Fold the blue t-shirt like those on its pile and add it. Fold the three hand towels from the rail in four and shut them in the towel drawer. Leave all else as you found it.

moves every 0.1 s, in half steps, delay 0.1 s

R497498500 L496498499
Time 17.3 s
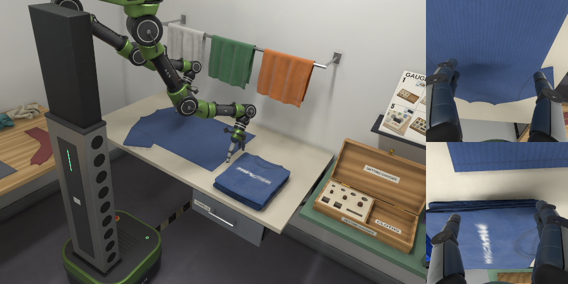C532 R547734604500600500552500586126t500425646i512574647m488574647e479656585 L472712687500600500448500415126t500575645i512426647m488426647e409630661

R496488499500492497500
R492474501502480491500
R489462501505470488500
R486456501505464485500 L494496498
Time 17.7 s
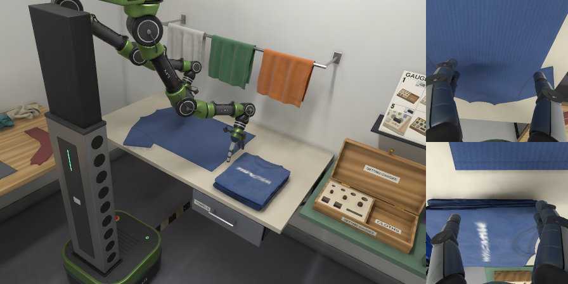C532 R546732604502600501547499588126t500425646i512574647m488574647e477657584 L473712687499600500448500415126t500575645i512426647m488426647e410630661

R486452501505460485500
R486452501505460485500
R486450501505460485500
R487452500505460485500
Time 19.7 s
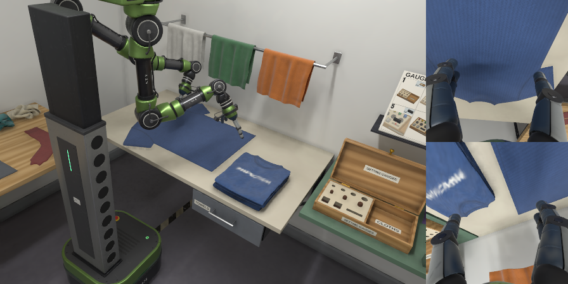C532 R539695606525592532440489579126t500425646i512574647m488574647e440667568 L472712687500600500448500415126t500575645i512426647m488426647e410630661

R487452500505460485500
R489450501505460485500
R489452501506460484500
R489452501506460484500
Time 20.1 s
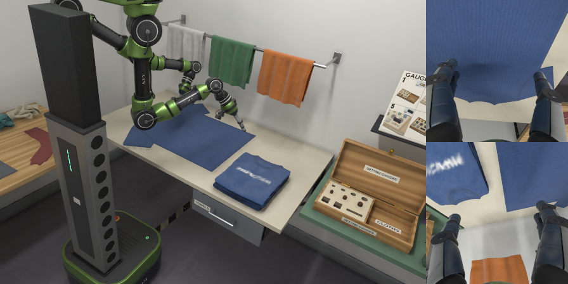C532 R538688606524589539423493564126t500425646i512574647m488574647e436667566 L472712687500600500448500415126t500575645i512426647m488426647e410630661

R489452501506460484500
R489452501505460485500
R490460499503468487500
R493474499
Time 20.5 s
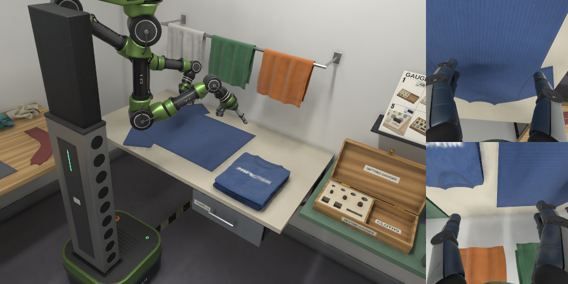C532 R536681607522586547411498545126t500425646i512574647m488574647e433667565 L472712687500600500448500415126t500575645i512426647m488426647e410630661

hold
hold
hold
hold
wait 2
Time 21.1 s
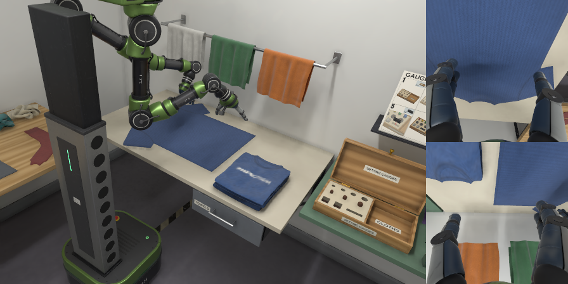C532 R536678607521585548408500540126t500425646i512574647m488574647e432667565 L472712687500600500448500415126t500575645i512426647m488426647e410630661

R496496499
R493496499
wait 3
R497500500t500501500i500499500m500499500 Lt500499500i500501500m500501500
R497504500500500503500t500509500i500491500m500491500 L498504496501506496500t500491500i500509500m500509500
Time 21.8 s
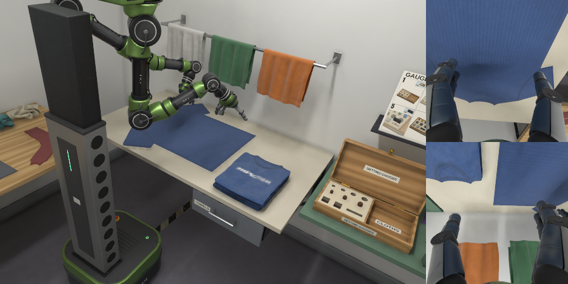C532 R535678607521585548408500540126t500425646i512574647m488574647e432667565 L472712687500600500448500415126t500575645i512426647m488426647e410630661

R496512502500502506500t500512500i500488500m500488500 L499508492503512490500t500488500i500512500m500512500
R493522502501506508500t500511500i500489500m500489500 L502516486506522484500t500489500i500511500m500511500
R490530505498508511500t500510499i500490499m500490499 L501520480507528480500t500489500i500511500m500511500
R489536506498508511500t500511500i500489500m500489500 L500522476508534478500t500489500i500511500m500511500
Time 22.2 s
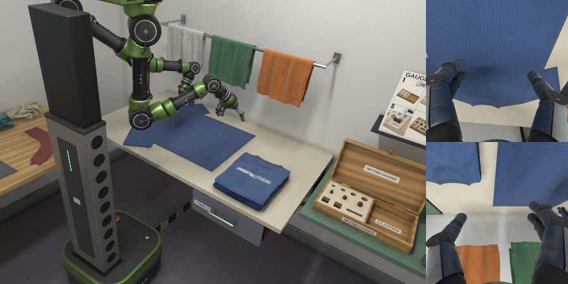C532 R535681607519585548409497541107t500437646i512561647m488561647e432667565 L473714686505600502442504419107t500563646i512438647m488438647e408633659

R489538506497508513500t500511500i500489500m500489500 L498522475508538478500t500489500i500511500m500511500
R489538506498510514500t500512500i500488500m500488500 L497520473508540478500t500489500i500511500m500511500
R489538504498510514500t500511500i500489500m500489500 L495518472508540478500t500489500i500511500m500511500
R489536504497510513500t500511500i500489500m500489500 L492516469508540478500t500489500i500511500m500511500
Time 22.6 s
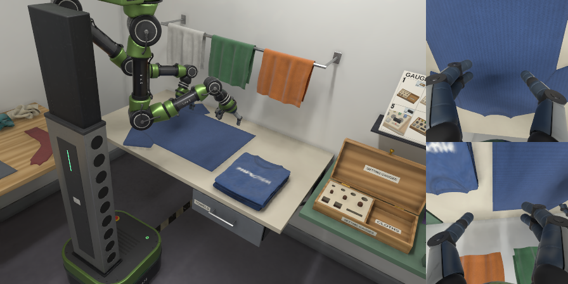C532 R534687608515587546412491546080t500451646i512548647m488548647e433667565 L473717682518598503428515432081t500550646i512452647m488452647e402642654

R489536504497510513500t500512500i500488500m500488500 L489516470509540481500t500489500i500511500m500511500
R486536504495510512500t500512500i500488500m500488500 L488514468509540481500t500489500i500512500m500512500
R486536504495510512500t500512500i500488500m500488500 L485514469509540484500t500488500i500512500m500512500
R487534502495510512500t500503499i500497499m500497499 L482512466509542484500t500495500i500503500m500503500
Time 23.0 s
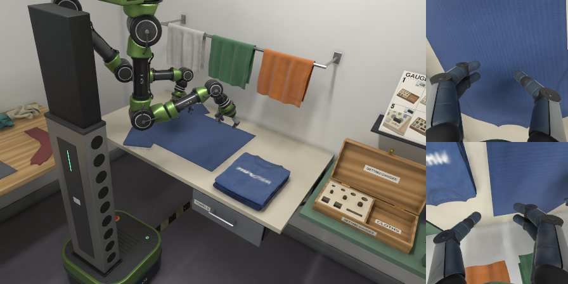C532 R532693609511589544415486551053t500465646i512534647m488534647e433667565 L473720677529596503417526450055t500536646i512465647m488465647e395649648

R487534502495510512500t500514497i500489498m500489498 L479512466509542484500t500491498i500507499m500507499
R487532502497510510500t500502500i500498500m500498500 L478510465509542484500t500496500i500504500m500504500
R487534502497510510500t500512497i500491498m500491498 L475510465509542487500t500491498i500507499m500507499
R486532501495510509500t500499501i500500501m500500501 L472510465509544487500t500481494i500515496m500515496
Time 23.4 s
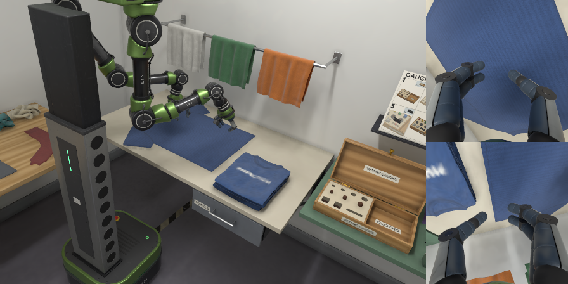C532 R531699610508591541419482556036t500474645i512527646m488527646e434667565 L470722672537593499411536472039t500528645i512472647m488472647e387655643

R486532501494510510500t500508498i500494499m500494499 L469510465510544488500t500497499i500503499m500503499
R486532501494510510500t500496502i500502501m500502501 L468510464509544489500t500505502i500498501m500498501
R486530501495512509500 L465510464509544489500
R487530500493512508500 L463510466509544489500
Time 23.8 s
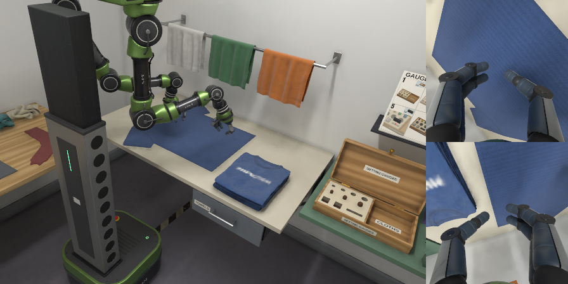C532 R529704610505592538423479561030t500477644i512524646m488524646e435667565 L466724666542590494409542496030t500523644i512476646m488476646e379659639

R487530500493510508500 L462512465509544492500
R487530500493510508500 L459512465509544492500
R487528500493510508500 L458512466511544494500
R486528498493510508500 L455512466511544494500
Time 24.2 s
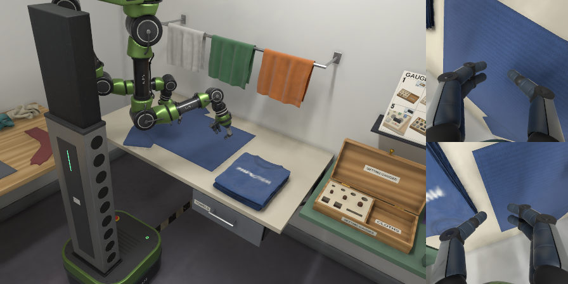C532 R527709610503594535428478566035t500473646i512526646m488526646e435667565 L460726661544589488413546519035t500527646i512474647m488474647e371663634

R486528498492510506500 L452512467511544496500
R486528498492510506500 L451512468511544496500
R487528497492510506500 L448512468511544496500
R487526497492510506500 L448512471511544496500
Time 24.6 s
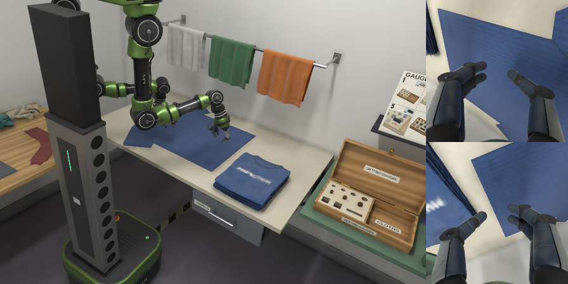C532 R525714610502595531433478571035t500473646i512526646m488526646e436667566 L453727656543589483422546542035t500527646i512474647m488474647e362665630

R485526495492510506500 L445514471513544498500
R485526495493510505500 L444514473511544499500
R485526495492510503500 L443514474513544500500
R485526495492510503500 L441514476513542500500
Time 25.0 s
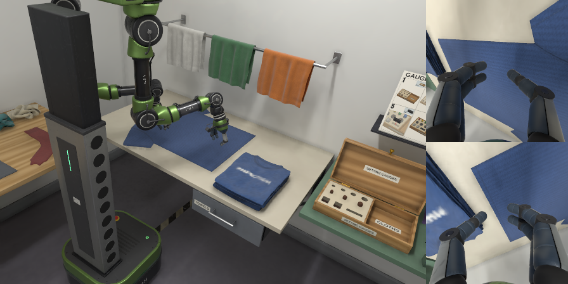C532 R523719609500596527438479575035t500473646i512526646m488526646e436667566 L445730651539589478435544563035t500527646i512474647m488474647e353667627

R487524494492510503500 L442514479513542500500
R487524494492510503500 L440514480514542502500
R487522494492510503500 L439514482514544502500
R487524494490510502500 L438514483515544505500
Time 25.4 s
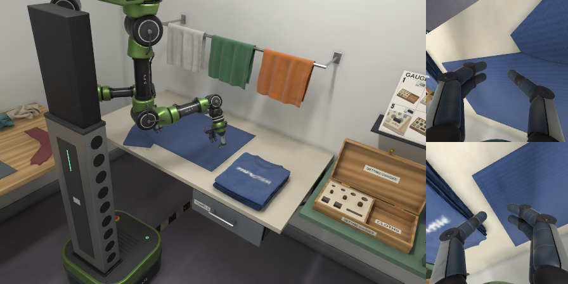C532 R521723608500597522442481579035t500473646i512526646m488526646e437667566 L435732648533591476452538579035t500527646i512474647m488474647e344667624

R487522494490510502500 L436514485515544505500
R487522491490510502500 L437512488515542505500
R488522492490508502500 L438512489515542505500
R488522492490508502500 L438512492516542506500
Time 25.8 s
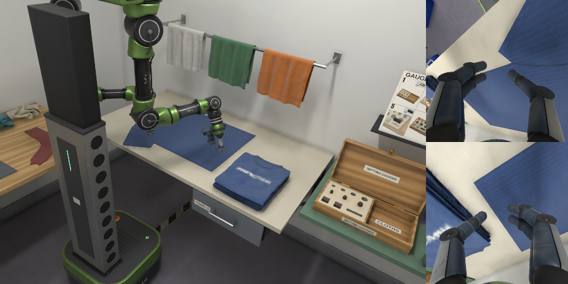C532 R520727607499598517447485583035t500473646i512526646m488526646e437667566 L426735646525594476471530591035t500527646i512474647m488474647e335667622

R488522492490508502500 L438512492518542507500
R487520491490510502500 L439510495518542507500
R487520491492510501500 L439508497518542507500
R487518491490508499500 L438506499518540507500
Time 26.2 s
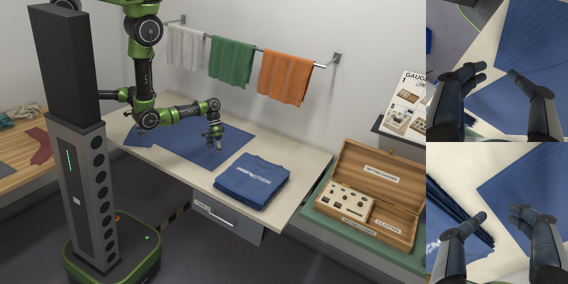C532 R518730606499599512451489587035t500473646i512526646m488526646e438667567 L416736645516597480492521597035t500527646i512474647m488474647e326665620

R488518490490508499500 L438504502519540509500
R488518490490508499500 L439504503519540509500
R489518491490508499500 L442502506519540509500
R489518491490508499500 L441500507521540510500
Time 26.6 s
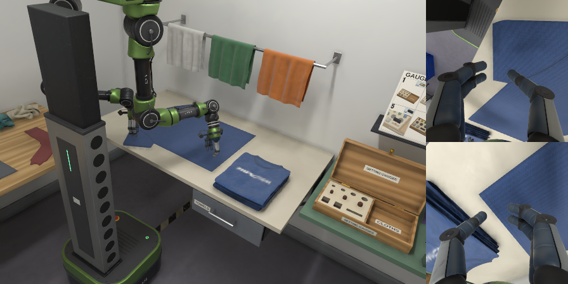C532 R516733604499600507455494589035t500473646i512526646m488526646e438667567 L406737646508599487514511598035t500527646i512474647m488474647e318663619

R489516491490508499500 L445498508521538510500
R491514489490508499500 L452496509519534509500
R491514492 L462500507515526507500
R494522495 L476514503509516505500
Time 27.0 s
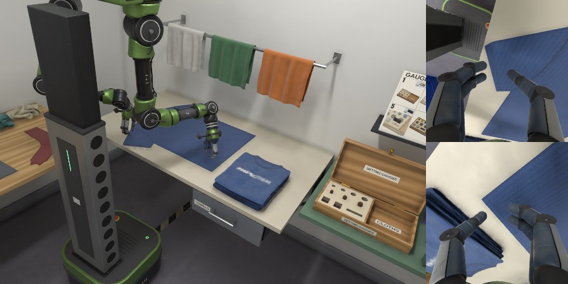C532 R515736603500600501459499591035t500473646i512526646m488526646e439667567 L398737648502600497533502594035t500527646i512474647m488474647e310661618

R495534496 L487530502
R498546499 L494544500502504501500
R498550499 L498550499
R498552499 L498552499
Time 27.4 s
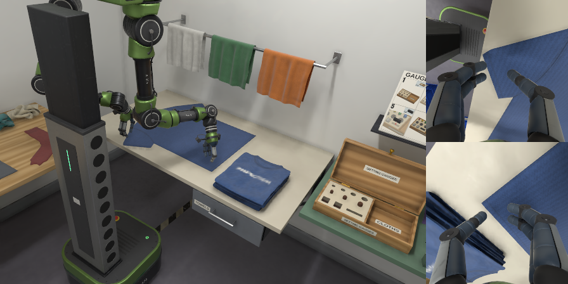C532 R514742602500600500460500592035t500473646i512526646m488526646e440667568 L396742648500600500538500593035t500527646i512474647m488474647e308660618

R498548499 L498548499
R498534499 L498534499
L498520499
hold
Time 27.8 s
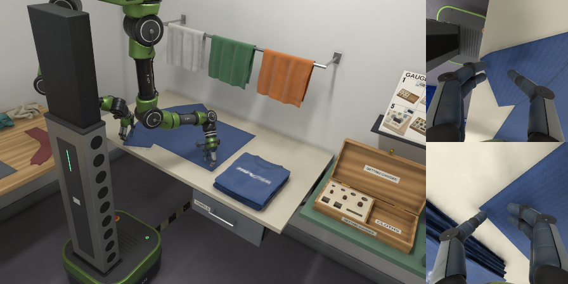C532 R514749602500600500460500592035t500473646i512526646m488526646e441667569 L396749648500600500538500592035t500527646i512474647m488474647e310661619

hold
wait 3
R501500498
hold
hold
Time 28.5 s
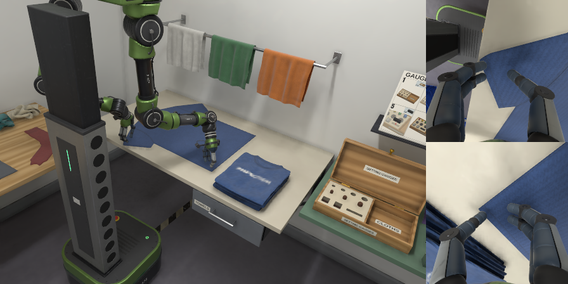C532 R514749602500600500460500592035t500473646i512526646m488526646e441667569 L396750648500600500538500592035t500527646i512474647m488474647e311661619

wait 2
R500506500 L497506503
R500512503 L496512507
R500518503 L497518513
R499520504 L495520515
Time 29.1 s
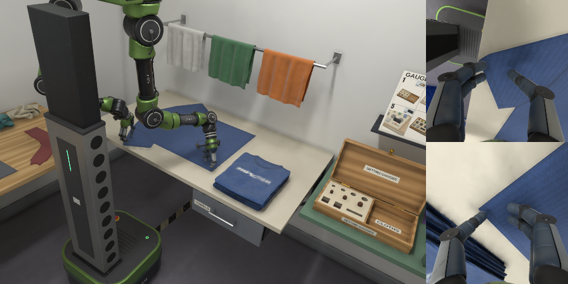C532 R515750602500600500460500592035t500473646i512526646m488526646e442667569 L396750649500600500538500592035t500527646i512474647m488474647e311661618

R500518503 L497518510
R499516502 L498516506
R500512500 L499514502
R498512499 L500512500
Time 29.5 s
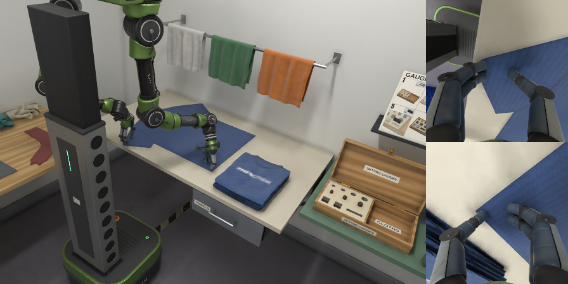C532 R515753603500600500460500592035t500473646i512526646m488526646e443667570 L395753651500600500538501592035t500527646i512474647m488474647e312661617

hold
hold
Lt500501500
Rt500499500
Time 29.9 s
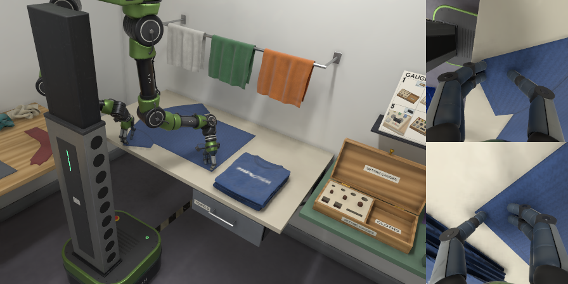C532 R515755603500600500460500592035t500473646i512526646m488526646e444667571 L395755651500600500538500592035t500526645i512474647m488474647e313662617

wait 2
Rt500505500i500496501m500496501 Lt500496500i500505500m500505500
Ri500496500m500496500
R498502499t500505500i500495500m500495500 L498504499t500496500i500505500
Rt500505500i500495500m500495500 Lt500496500i500505500m500505500
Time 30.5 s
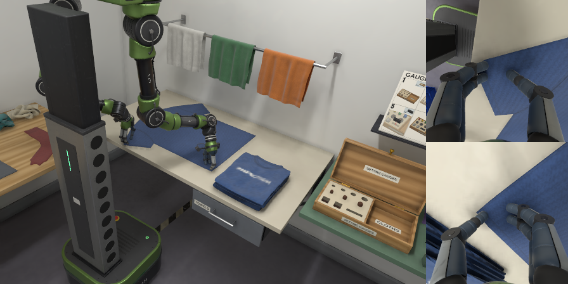C532 R515754603500600501460499592030t500477646i512523647m488523647e444667571 L395755651500600500538500592029t500524645i512478647m488478646e313662617

Rt500505500i500495500m500495500 Lt500496500i500505500m500504500
Rt500505500i500495500m500495500 Lt500496500i500505500m500504500
Rt500505500i500495500m500495500 Lt500496500i500505500m500504500
Rt500505500i500495500m500495500 Lt500496500i500505500m500504500
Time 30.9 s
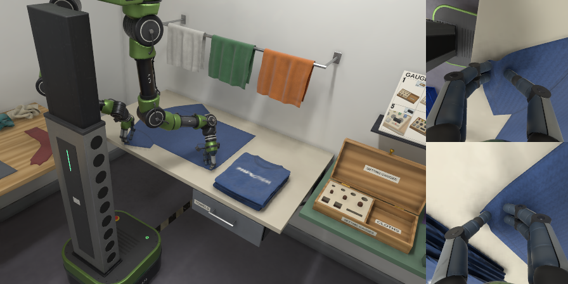C532 R515755603500600501460499592020t500482646i512519647m488519647e444667571 L395755651500600500538500592020t500520645i512483646m488482646e313662617

Rt500505500i500495500m500495500 Lt500496500i500505500m500504500
Rt500505500i500495500m500495500 Lt500496500i500505500m500504500
Rt500505500i500495500m500495500 Lt500496500i500505500m500504500
Rt500505500i500495500m500495500 Lt500496500i500505500m500504500
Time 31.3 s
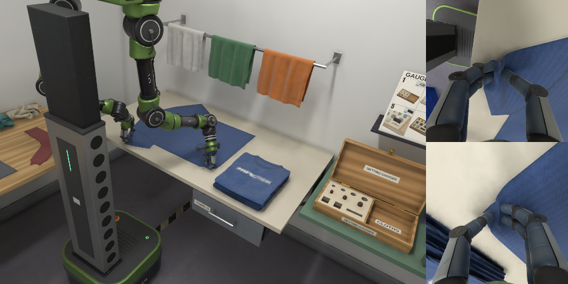C532 R515755603500600501460499592009t500488646i512514647m488514647e444667571 L395755651500600500538500592011t500515645i512489646m488486646e313662617

Rt500505500i500495500m500495500 Li500505500m500504500
Rt500505500i500494500m500494500 Lt500496500i500505500m500504500
Rt500506500i500494500m500494500 Li500505500m500504500
Rt500506500i500494500m500494500 Lt500496500i500505500m500504500
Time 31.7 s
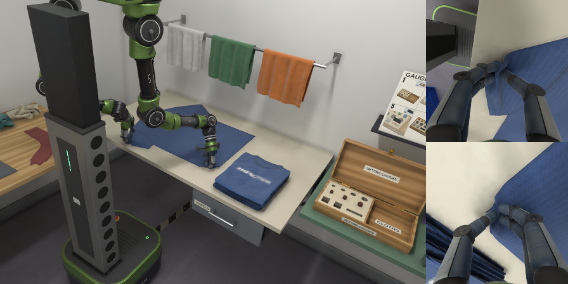C532 R515754603500600501460499592000t500493646i512510647m488510647e443667571 L395755651500600500538500592003t500512645i512494647m488491646e313662617

Rt500502499i500493499m500493499 Lt500496500i500505500m500504500
Ri500498499m500495499 Lm500504501
Rt500515493i500488495m500488495 Lt500501500m500505500
Rt500526486i500480490m500481490 Li500502499m500505500
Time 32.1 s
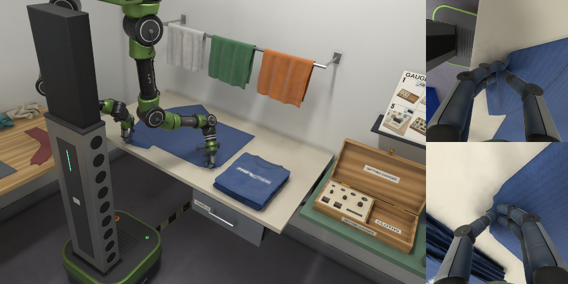C532 R515754603500600501460499592000t500492647i512509648m488508648e443667571 L396754651500600500538500592000t500511646i512496647m488494647e313662617

Rt500534478i500474485m500474485 Lt500498499i500503499m500502499
Rt500533478 Lt500487495i500510495m500508496
Ri500474486 Lt500476488i500518490m500516491
Lt500470482i500524486m500522487
R498504499
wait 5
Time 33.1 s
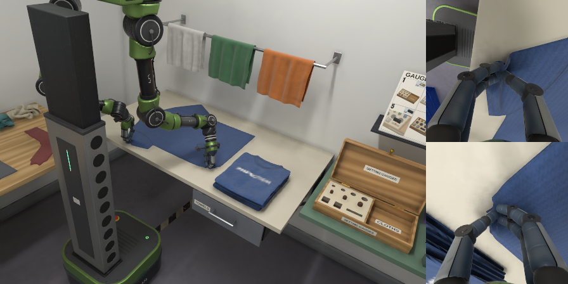C532 R515754603500600501460500591000t500494646i512508647m488508648e443667571 L395755651500600500538500592000t500509645i512498646m488497646e313662617

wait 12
R498500499 L497500497
R498496499 L497494497
R498490499 L497490497
R498486499 L497486497
R495484493 L494484492499500502500
R490484487 L489482488496498502500
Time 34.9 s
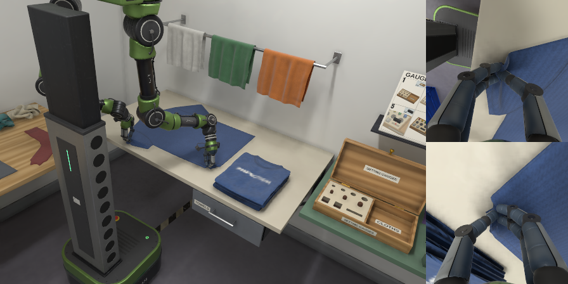C532 R515753603500600500460500591000t500494646i512508647m488508648e443667570 L395754651500600500538500592000t500509645i512498646m488497646e312662617

R487484481 L487482484
R486484480498498499500 L484484481495498503500
R486486477 L486484480495498503500
R487486478 L486484480495498503500
